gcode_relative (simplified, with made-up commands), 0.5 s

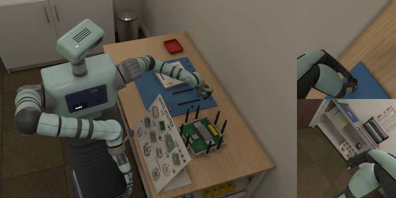R 476 41 349, 0 0 -100, 100 0 0, 81, tips 13 -10 103, 18 89 104, 3 90 105. L 49 717 86, -1 3 -100, -9 -100 -2, 2, tips 13 -28 104, 13 -48 105, 5 -38 53. Base. Camera 1002 -116 1405, -61 28 -74, 40 92 2

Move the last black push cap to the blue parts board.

T2 G91 G1 X-8.9 Y3.6 Z-59.3 A0.2 B0.1 C5.4 S0.2
